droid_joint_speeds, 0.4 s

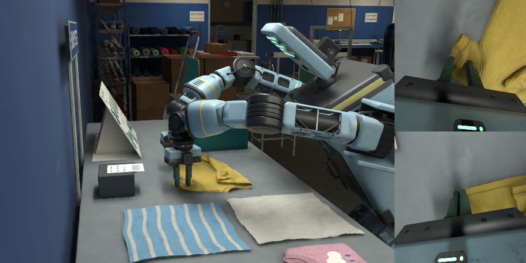R joints 149 5 -144 66 124 -67 110, 652 -171 16, 9 -25 -97, -93 -37 1, 3. L joints 138 9 -116 65 -67 75 -19, 625 67 14, 1 0 -100, -93 -37 -1, 28. Torso joints 306. Base. Camera 645 1374 515, -5 -97 -24, -100 5 0

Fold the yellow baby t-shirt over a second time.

[0.00, 0.00, 0.00, 0.00, 0.00, 0.00, 0.00, 0.95, 0.01, 0.00, 0.00, 0.04, 0.00, 0.00, 0.03, 0.86, 0.000, 0.000, 0.000, 0.000]
